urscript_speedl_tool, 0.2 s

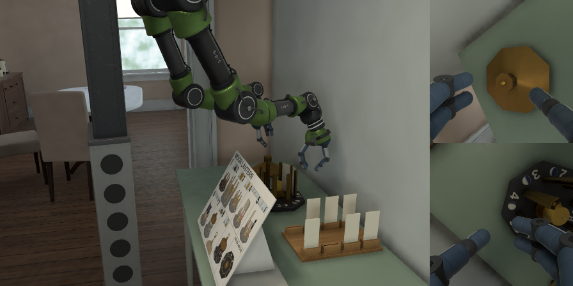R 349 505 1364, -14 99 5, -92 -15 37, 23, tips 0 -21 145, 12 20 146, -12 20 147. L 231 503 1738, 42 87 27, -37 43 -82, 59, tips 0 39 145, 12 -38 146, -12 -38 146. Base. Camera 682, -1 29 96, 100 2 0

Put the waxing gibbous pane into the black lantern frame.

speedl(in_tool([0.121, -0.178, -0.034, 0.07, -0.31, 1.39]), a=5) # right
rq_move(207) # right
set_thumb([0.000, 0.000, 0.000]) # right
set_index([0.000, 0.000, 0.000]) # right
set_middle([0.000, 0.000, 0.000]) # right
speedl(in_tool([0.000, 0.000, 0.000, 0.00, 0.00, 0.00]), a=5) # left
rq_move(135) # left
set_thumb([0.000, 0.000, 0.000]) # left
set_index([0.000, 0.000, 0.000]) # left
set_middle([0.000, 0.000, 0.000]) # left
set_base([0.000, 0.000, 0.00])
